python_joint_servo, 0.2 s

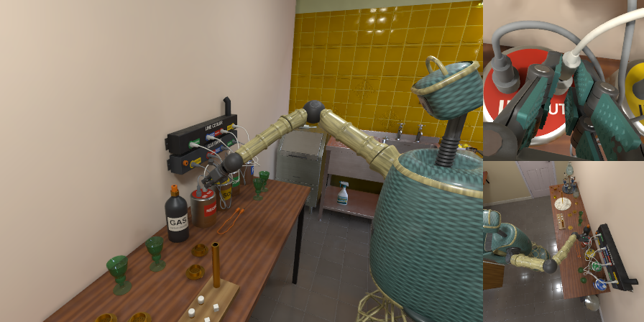R joints 119 26 48 94 -120 -55 -84, 965 -146 226, 73 -18 -66, -24 -97 1, 15. Torso joints 684. Base. Camera 335 908 804, 36 -86 -35, -92 -39 1
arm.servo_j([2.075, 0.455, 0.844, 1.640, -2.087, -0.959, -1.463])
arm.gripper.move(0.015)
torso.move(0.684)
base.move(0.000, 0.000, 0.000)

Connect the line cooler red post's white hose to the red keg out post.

arm.servo_j([2.062, 0.457, 0.845, 1.640, -2.103, -0.959, -1.454])
arm.gripper.move(0.000)
